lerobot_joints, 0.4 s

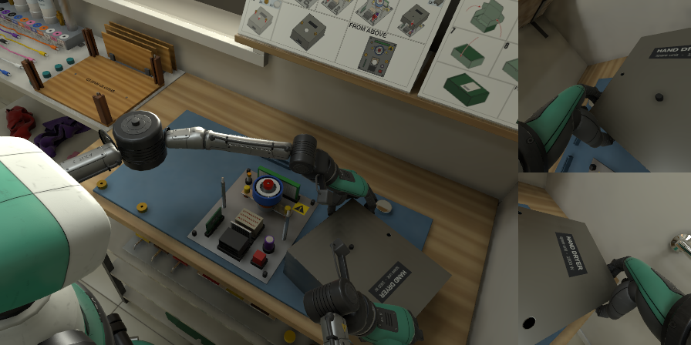R joints 113 71 -101 122 48 -89 97, 531 -325 90, 14 -5 -99, 71 -69 14, 56, tips 7 12 124, 22 90 125, 5 76 124, -10 40 64, -21 39 58. L joints 102 6 -90 55 80 -48 24, 686 -103 87, 4 -15 -99, -85 51 -11, 60, tips 9 -10 124, 22 -89 125, 6 -80 125, -10 -40 63, -21 -39 56. Torso joints 186. Base. Camera 174 -356 811, 44 50 -75, 78 -63 4
{"right_j1.pos": 113.4, "right_j2.pos": 71.0, "right_j3.pos": -101.4, "right_j4.pos": 121.9, "right_j5.pos": 48.3, "right_j6.pos": -89.1, "right_j7.pos": 96.8, "right_grip.pos": 59, "right_thumb_x.pos": 6.9, "right_thumb_y.pos": 11.8, "right_thumb_z.pos": 123.8, "right_index_x.pos": 21.5, "right_index_y.pos": 90.2, "right_index_z.pos": 124.8, "right_middle_x.pos": 5.5, "right_middle_y.pos": 75.7, "right_middle_z.pos": 123.8, "right_ring_x.pos": -9.6, "right_ring_y.pos": 40.3, "right_ring_z.pos": 63.6, "right_little_x.pos": -21.1, "right_little_y.pos": 39.1, "right_little_z.pos": 57.5, "left_j1.pos": 102.5, "left_j2.pos": 5.9, "left_j3.pos": -90.3, "left_j4.pos": 55.1, "left_j5.pos": 80.4, "left_j6.pos": -47.6, "left_j7.pos": 23.8, "left_grip.pos": 62, "left_thumb_x.pos": 8.7, "left_thumb_y.pos": -9.6, "left_thumb_z.pos": 123.9, "left_index_x.pos": 21.8, "left_index_y.pos": -89.0, "left_index_z.pos": 125.1, "left_middle_x.pos": 5.7, "left_middle_y.pos": -79.6, "left_middle_z.pos": 124.5, "left_ring_x.pos": -9.7, "left_ring_y.pos": -40.0, "left_ring_z.pos": 62.6, "left_little_x.pos": -20.8, "left_little_y.pos": -39.4, "left_little_z.pos": 56.1, "t1.pos": 185.9, "forward.pos": 0.0, "left.pos": 0.0, "turn_left.pos": 0.0}

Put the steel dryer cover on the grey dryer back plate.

{"right_j1.pos": 115.0, "right_j2.pos": 70.1, "right_j3.pos": -99.2, "right_j4.pos": 121.4, "right_j5.pos": 50.3, "right_j6.pos": -90.6, "right_j7.pos": 95.1, "right_grip.pos": 47, "right_thumb_x.pos": 16.4, "right_thumb_y.pos": 16.1, "right_thumb_z.pos": 124.9, "right_index_x.pos": 23.6, "right_index_y.pos": 83.0, "right_index_z.pos": 125.8, "right_middle_x.pos": 6.6, "right_middle_y.pos": 81.2, "right_middle_z.pos": 125.2, "right_ring_x.pos": -9.6, "right_ring_y.pos": 40.3, "right_ring_z.pos": 60.0, "right_little_x.pos": -20.4, "right_little_y.pos": 39.5, "right_little_z.pos": 54.5, "left_j1.pos": 104.2, "left_j2.pos": 5.4, "left_j3.pos": -88.9, "left_j4.pos": 55.5, "left_j5.pos": 81.2, "left_j6.pos": -49.6, "left_j7.pos": 23.6, "left_grip.pos": 52, "left_thumb_x.pos": 17.2, "left_thumb_y.pos": -10.8, "left_thumb_z.pos": 124.7, "left_index_x.pos": 23.2, "left_index_y.pos": -85.6, "left_index_z.pos": 125.5, "left_middle_x.pos": 5.9, "left_middle_y.pos": -83.9, "left_middle_z.pos": 125.5, "left_ring_x.pos": -9.7, "left_ring_y.pos": -40.0, "left_ring_z.pos": 59.9, "left_little_x.pos": -20.9, "left_little_y.pos": -40.5, "left_little_z.pos": 53.4, "t1.pos": 186.2, "forward.pos": 0.0, "left.pos": 0.0, "turn_left.pos": 0.0}
